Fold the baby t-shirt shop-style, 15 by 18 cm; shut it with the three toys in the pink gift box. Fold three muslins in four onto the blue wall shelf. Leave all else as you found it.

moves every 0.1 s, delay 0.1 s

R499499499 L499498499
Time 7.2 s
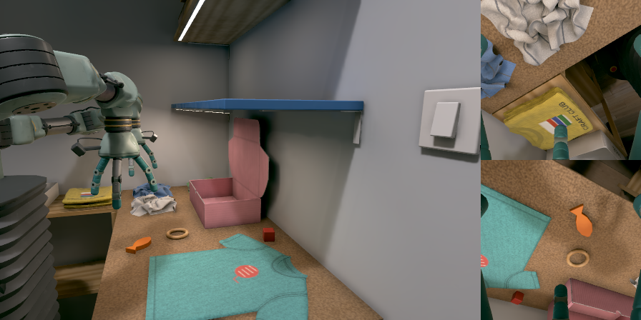C510 R428554425500600500478500597142t500418647i571541647m429541647e423492355 L401558522500600500522500403142t500582647i571459647m429459647e344518558

R499499498 L500498498500499500500
R500498496 L500497497500497500500
R502497493500501500500 L501496494500494500500
R503496489500502500500 L503494490500490500500
R504495486500503500500 L505493487500486500500
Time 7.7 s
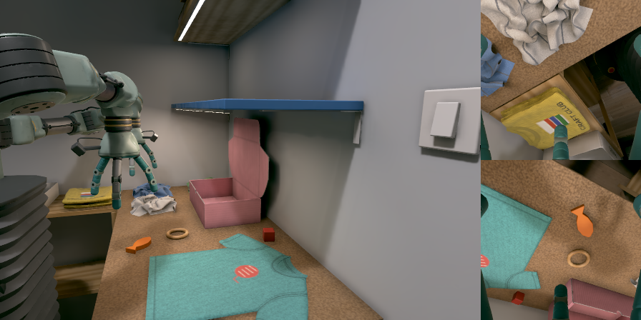C510 R428554424500600500478500598142t500418647i571541647m429541647e423492354 L401558521500600500526500403142t500582647i571459647m429459647e344518558

R505495484500503500500 L506492486501483500500
R505494483500503500500 L505492485501481500500
R505494483500503500500 L506491484500481500500
R505494483500503500500 L506492483500481500500
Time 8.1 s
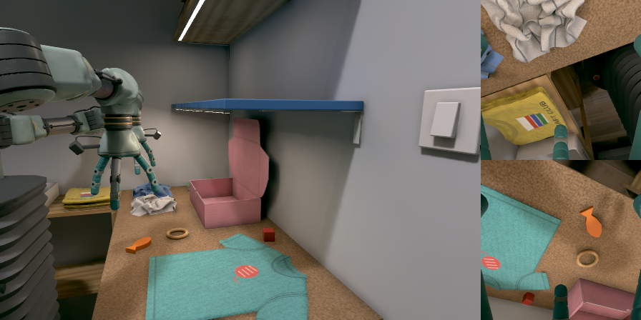C510 R431552419500600499482500598142t500418647i571541647m429541647e422491349 L404555517500600500546500411142t500582647i571459647m429459647e349517556

R505495483500503500500 L506492484500482500500
R505495483500503500500 L505492484500482500500e515494492
R505495483500503499500 L506492484500481500500e515496492
R505494484500503499500 L506492483500481500500e516496491
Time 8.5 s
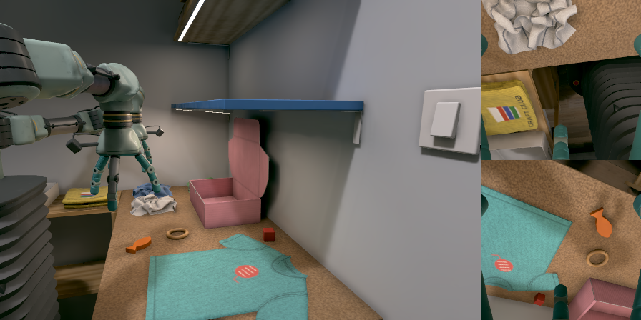C510 R433550412500600500486500599142t500418647i571541647m429541647e420490342 L407552510499600500568500427142t500582647i571459647m429459647e356516552

R505495484500503500500 L506493483500481500500e515494491
R506495484500503500500 L506492483500481500500
R505496484500503500500 L506492484500481499500
R505496485500503500500 L506494483500482500500e515496490
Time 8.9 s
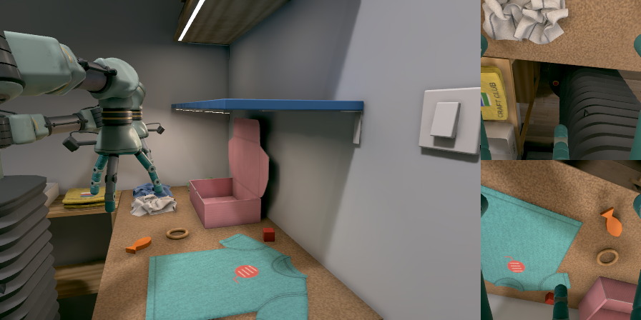C510 R435549407500600500490500599142t500418647i571541647m429541647e419490338 L409550505499600500583500444142t500582647i571459647m429459647e360514550

R504496485500503500500 L506494484500482500500e514494490
R505495485500503500500 L506494483500481500500e515496489
R505496485500503500500 L506494483500481499500e515498489
R505496485500504500500 L506495483500481500500e514496489
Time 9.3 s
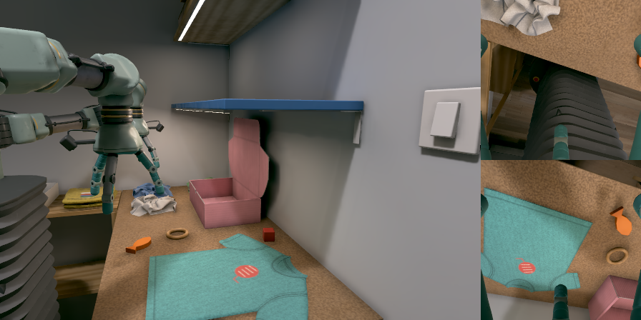C510 R437548401500600500494500600142t500418647i571541647m429541647e417490334 L412548499499600500594500466142t500582647i571459647m429459647e366512546

R504497486 L506495484500481500500
R504497486500503500500 L506496484500481500500
R504497487500503500500 L506496483500482500500e514497488
R505497487500504499500 L506497483500482500500e514497488
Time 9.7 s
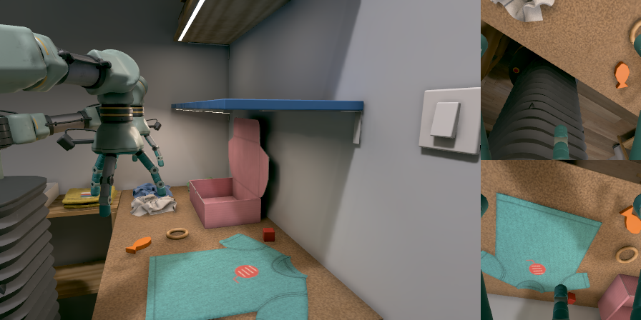C510 R439547396500600500498500600142t500418647i571541647m429541647e415490330 L414547492500600500600500491142t500582647i571459647m429459647e371511542

R505498487500503499500 L506497483500481500500
R504498487500503500500 L506498482500481500500
R504499487500503500500 L506499483500481500500e513499487
R504499487500503500500 L506499483500482500500e512496487
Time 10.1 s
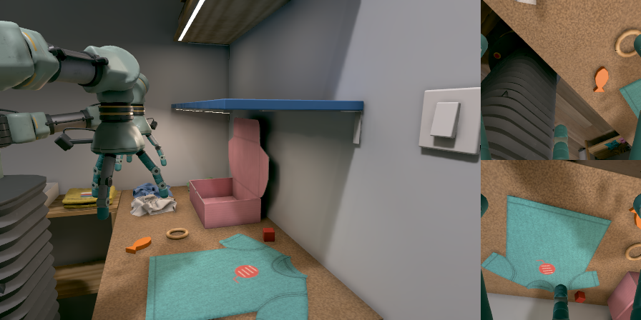C510 R442546390500600500503500600142t500418647i571541647m429541647e413490325 L417546485499600500598501519142t500582647i571459647m429459647e377510536

R504499488500503500500 L506498483500481500500e513499486
R504498488500503500500 L506498482500481499500e513500486
R504498488500503500500 L506499482500481500500e513499485
R504499488500503500500 L506499483500482500500e512499486
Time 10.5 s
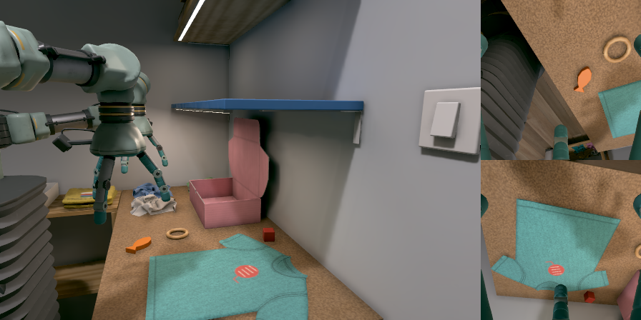C510 R444546386500600500506500600142t500418647i571541647m429541647e412490323 L420546479499600500592501540142t500582647i571459647m429459647e380510533

R503499489500503500500 L506499483500482500500
R502499491499503500500 L504499487500486499500
L502499493500492499500
hold
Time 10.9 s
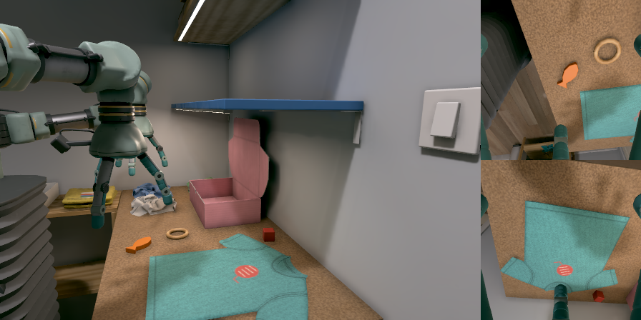C510 R445546382500600500510500599142t500418647i571541647m429541647e410491320 L423546473500600500580500560142t500582647i571459647m429459647e385509528

R499498501500500499500
hold
hold
L498499500
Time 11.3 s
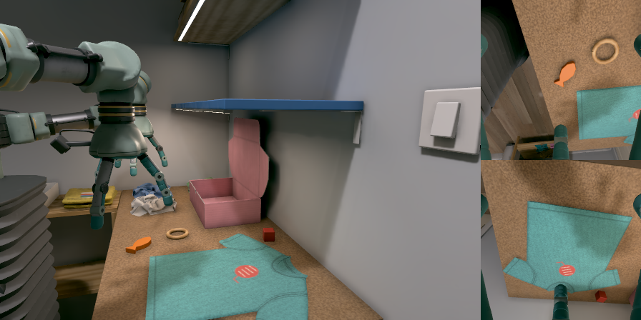C510 R446546381500600500511500599142t500418647i571541647m429541647e410491320 L423546472500600500579500562142t500582647i571459647m429459647e385510527

hold
R498497501
hold
hold
hold
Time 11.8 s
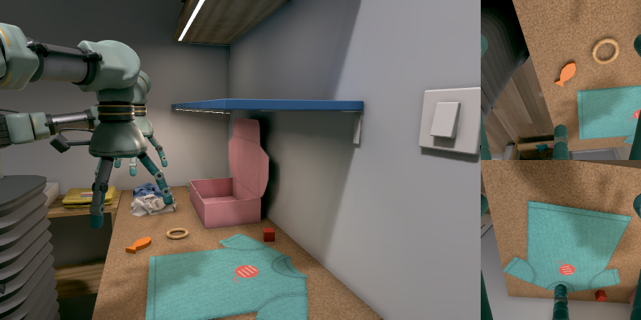C510 R445546381500600500511500599142t500418647i571541647m429541647e410491320 L423546472500600500579500562142t500582647i571459647m429459647e385510527

R500499496500501500500 L502499494500493500500
R502499492500502500500 L505499487500486500500e508496488
R503499489500503500500 L506499482500482500500
R504498488500503500500 L506498481500481500500
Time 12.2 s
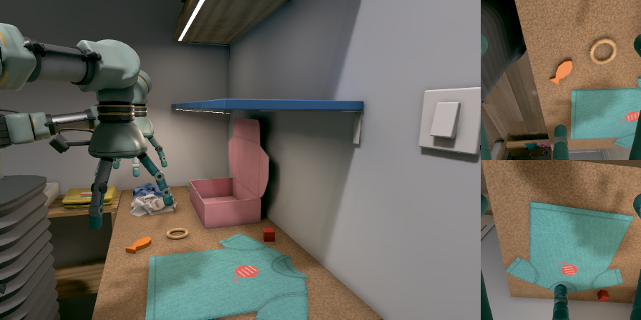C510 R446546380500600500512500599142t500418647i571541647m429541647e410491320 L424546469500600500571500570142t500582647i571459647m429459647e386509525

R504498489500503500500 L506498481500481500500
R504498489500503500500 L506499482500481500500
R503499490500503500500 L506499482500481500500e510498483
R503499490500503500500 L507499482500481500500
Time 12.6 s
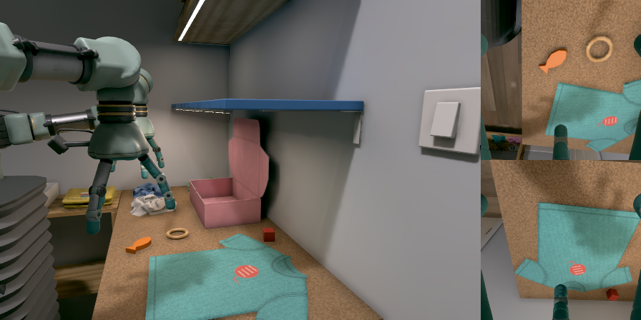C510 R448546375500600500517500599142t500418647i571541647m429541647e408491317 L427546461499600500548500588142t500582647i571459647m429459647e391509517

R503499490500503500500 L507499482500481500500
R503499490500504500500 L506499482500481499500e509501483
R503498491500504500500 L506499482499482499500e508497483
R503498491500503500500 L506498481499482500500
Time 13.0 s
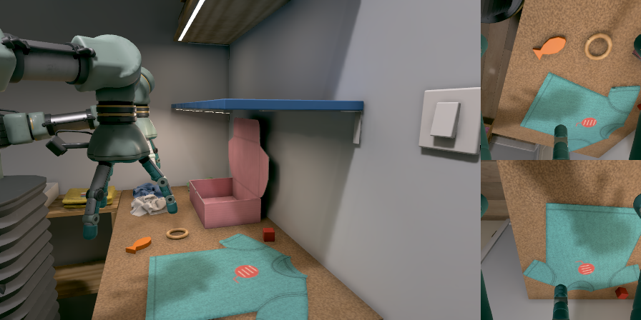C510 R450546371500600500521500598142t500418647i571541647m429541647e407492315 L430546455500600500528500596142t500582647i571459647m429459647e394509512

R503498491500503499500 L506499482500481500500
R503498491500503499500 L506499481500481500500
R503498491499503500500 L506499481500481500500e507498481
R503499492499503500500 L506499482500482500500
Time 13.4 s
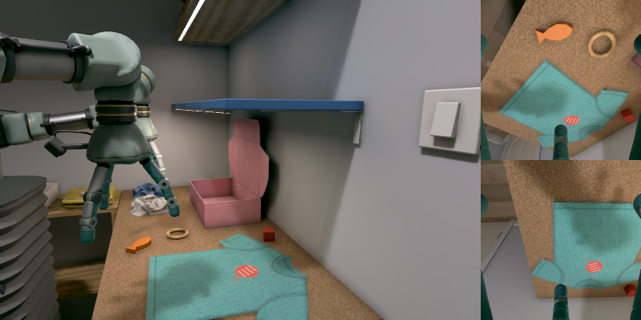C510 R452546367500600500525500597142t500418647i571541647m429541647e406492313 L433546446499600500500500600142t500582647i571459647m429459647e398508503

R502499493500503500500 L506498484500483499500
R501499494500503500500 L505499485500486499500
R501498496 L503499489500489499500
R500498498 L501499493500493500500
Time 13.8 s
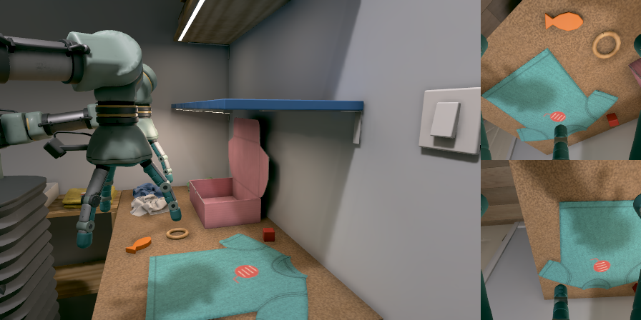C510 R453546364500600500529500596142t500418647i571541647m429541647e405493312 L435546441500600500482500598142t500582647i571459647m429459647e399507499

hold
L499499500499499500500
hold
hold
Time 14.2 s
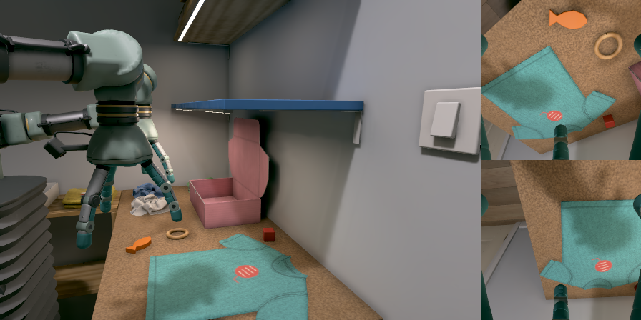C510 R453546364500600500529500596142t500418647i571541647m429541647e405493312 L436546439500600500477500597142t500582647i571459647m429459647e400508497

R499498500
hold
L499498501
L498497501
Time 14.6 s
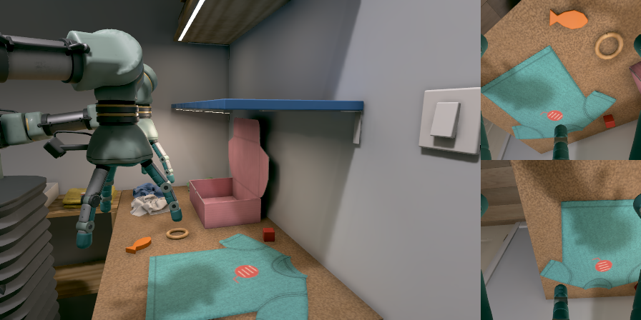C510 R453546364500600500529500596142t500418647i571541647m429541647e405493312 L436546439500600499477500597142t500582647i571459647m429459647e400508497

hold
L497498501
hold
hold
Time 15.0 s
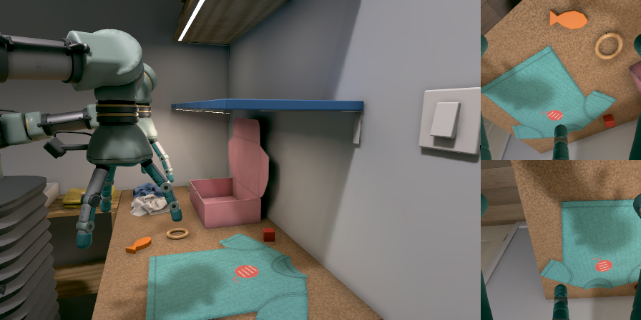C510 R453546364500600500529500596142t500418647i571541647m429541647e405493312 L435546439500600499478500597142t500582647i571459647m429459647e400508497

hold
R498499502
R497499502 L497499502 B501499500
R495498503 L495499503 B503497500
R494498504 L494499504 B504496500
R493499505 L493499505 B505495500
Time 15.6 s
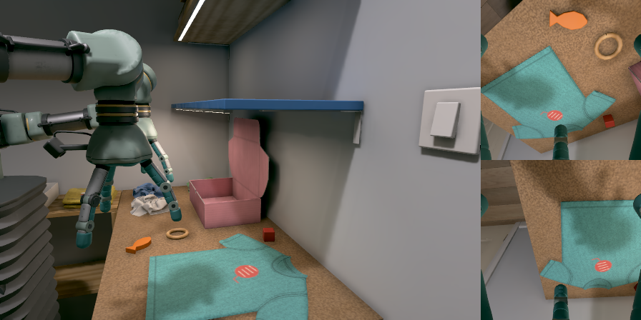C510 R453546364500600500529500596142t500418647i571541647m429541647e406493311 L435546439500600499477501597142t500582647i571459647m429459647e401508497

R490499506 L490499507 B506493500
R488498507 L488498508 B508492500
R487498508 L487499507 B509491500
R487499509 L487499508 B509490500
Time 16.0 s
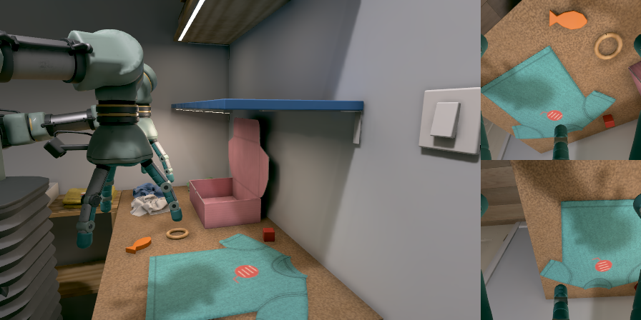C510 R453546364500600500529500596142t500418647i571541647m429541647e409493309 L435546439500600499477501597142t500582647i571459647m429459647e403508498

R486499510 L486499510 B509490500
R484499510 L484498510 B510489500
R483498510 L483498511 B511489500
R484498510 L484499511 B511488500
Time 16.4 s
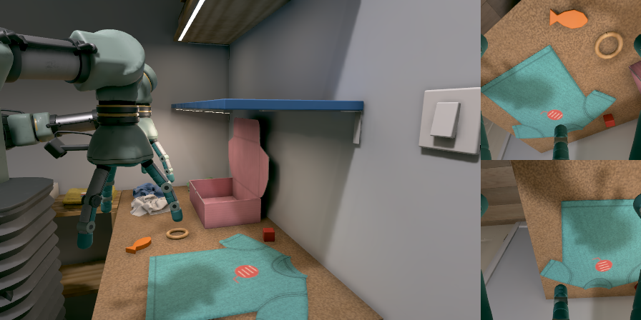C510 R453546364500600500529500596142t500418647i571541647m429541647e414493306 L436546439500600499477501597142t500582647i571459647m429459647e406509499

R484499511 L484500511 B511488500
R484499511 L483499510 B512488500
R483499510 L483499510 B511489500
R484498511 L485499511 B510490500
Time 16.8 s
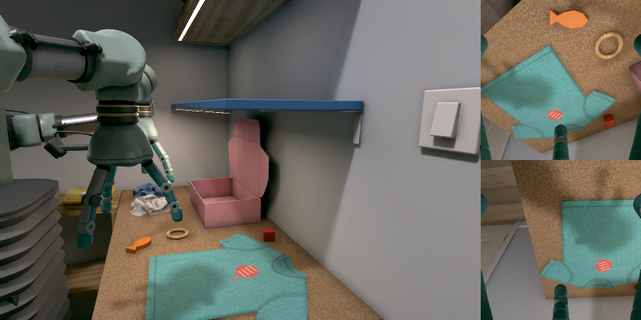C510 R453546364500600500529500596142t500418647i571541647m429541647e420493302 L436546439500600499477501597142t500582647i571459647m429459647e410510501

R484498510 L485499510 B510490501
R485498510 L485498509 B510490500
R488499508e502497504 L487499508 B509491500
R490499507 L489499507 B507492500
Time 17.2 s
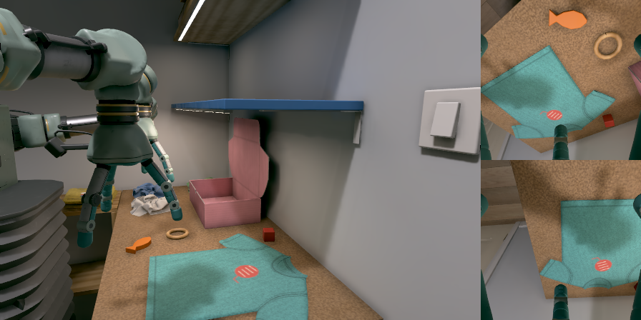C510 R453546364500600500529500596142t500418647i571541647m429541647e426493300 L436546440500600499477501597142t500582647i571459647m429459647e413511502

R490498507 L490498507 B506493500
R490498506 L491498506 B505495500
R492498504 L492499505 B504496500
R495499504 B503497500
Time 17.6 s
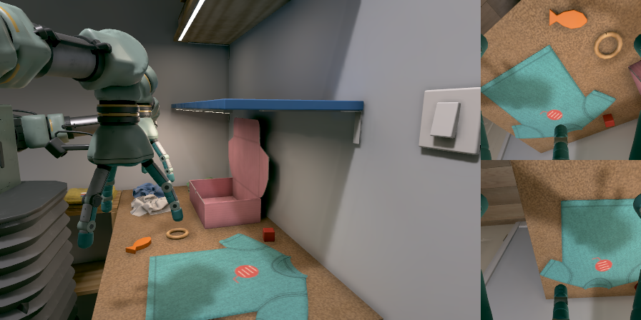C510 R453546364500600500529500596142t500418647i571541647m429541647e429492298 L436546440500600499477501597142t500582647i571459647m429459647e415512502

R497499502 L497499502
R498499501
hold
hold
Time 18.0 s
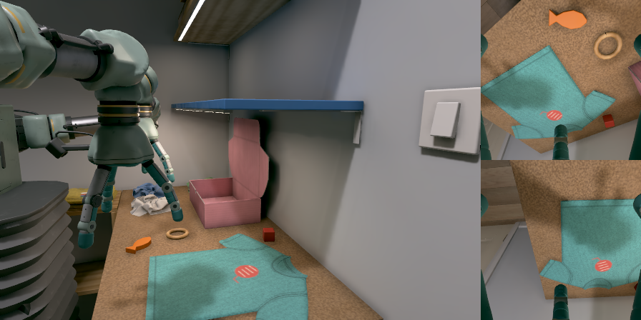C510 R453546364500600500529500596142t500418647i571541647m429541647e431492298 L436546440500600499477500597142t500582647i571459647m429459647e416512502

hold
L499499500
hold
hold
Lt500499500i499500500m501500500
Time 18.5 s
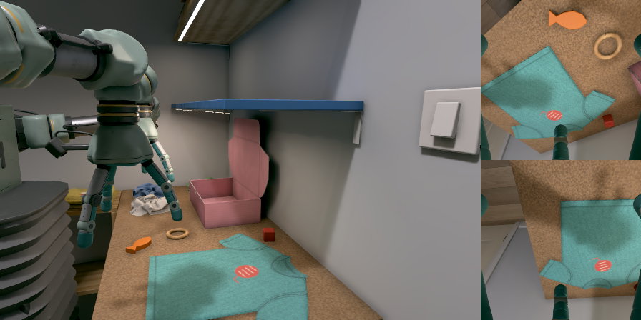C510 R453546364500600500529500596142t500418647i571541647m429541647e431492298 L436546440500600499477500597142t500582647i571459647m429459647e416512502

R499499501500499500500 L499499500
R499500502500498500500t500502500i499499500m501499500 L500500499500501500500t500498500i499501500m501501500
R500502504500497500500t500505502i494496503m506496503 L502502497500502500500t500496501i494504502m506504502
R501503505500495500500t500503500i498499500m502499500 L503504495500503500500t500497500i497502500m503502500
R501504506500493500500t500504501i494497502m506497502 L504505493500503500500t500496501i494503502m506503502
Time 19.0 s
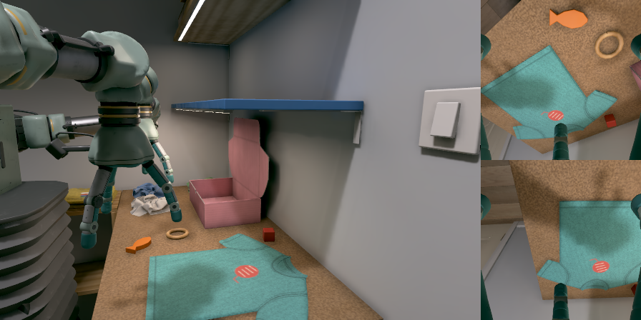C510 R453547365499600500525500597139t500422648i567539648m433539648e431492299 L436547439499600500479500598138t500578647i567462648m434462648e416512501

R501505506500492500500t500510503i486492504m514492504 L505506492500503500500t500489503i486508504m514508504
R501506506500492499500t500503499i499499498m501499498 L505507491500504499500t500497500i499500500m501500500
R502507506500492499500i502501497m498501497 L504507492500504499500t500496501i494504501m506504501
R501507507500492500500t500498497i505503496m495503496 L504507492500504499500t500504498i506497497m494497497
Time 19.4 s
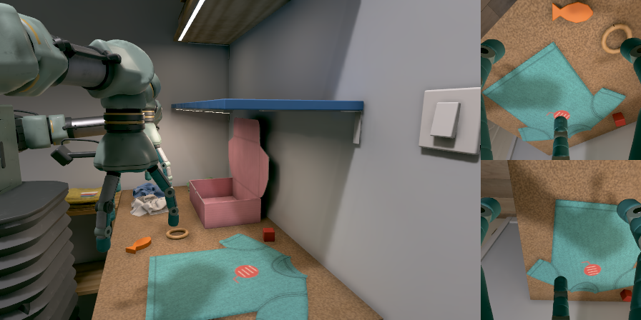C510 R454549367500600500516500599125t500428648i560535649m440535649e433493300 L439549436500600500484500599124t500572648i560465650m440465650e418513499

R501507507500492500500t500502499i499500498m501500498 L505507493500504500500t500499498i502499497m498499497
R501507506500492500500t500505500i496498500m504498500 L505507493500504500500t500498498
R502507506500492500500t500506500i495497500m505497500 L504507493500504500500t500495499i499500499m501500499
R501507506500492500500i496497500m504497500 L504508493500504500500t500495500i497502500m503502500
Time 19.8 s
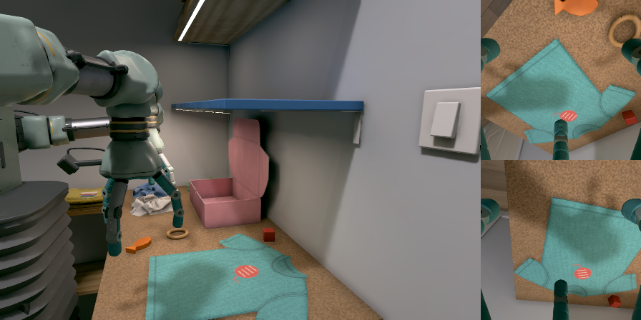C510 R456553369500600500504500600123t500431647i560535647m440535647e435494302 L441553432500600500489500599126t500570647i562464647m438464647e420515495

R501508506500492500500i496498500m504498500 L504508493500504500500t500495500i496502500m504502500
R501508506500492499500t500501500i496498500m504498500 L504509493500504500500t500497500i496502500m504502500
R501508506500492499500t500502500i495497500m505498500 L503509493500504499500i496502500m504502500
R501508506500492500500t500503500m504498500 L503509494500504499500t500499500i496502500m504502500
